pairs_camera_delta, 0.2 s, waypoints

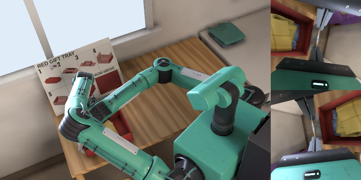R -245 201 1419, -49 52 70, 84 4 55, 3. L -278 147 1471, -23 93 28, -83 -4 -56, 3. Base. Camera 2040, -9 -68 -72

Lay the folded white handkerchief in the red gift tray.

R: position x=+24 y=-2 z=+12 rotation rx=+0.0 ry=+0.3 rz=-0.2 grip=-3 | L: position x=+24 y=-2 z=+13 rotation rx=+0.1 ry=+0.1 rz=-0.2 grip=-3 | base forward=+0 left=+0 turn_left=+0.0
